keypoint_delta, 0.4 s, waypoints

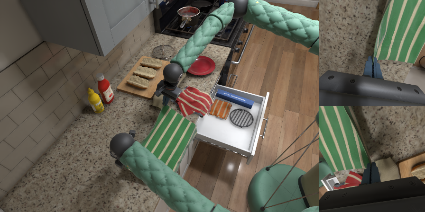R -37 818 706, -22 98 1, -85 -20 49, 2. L -208 820 378, -15 98 14, 85 20 -48, 2. Base. Camera 1366, -6 76 64, 100 8 0

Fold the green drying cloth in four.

R464524521498500500506502496 L462523522501499499509502495 B500500500
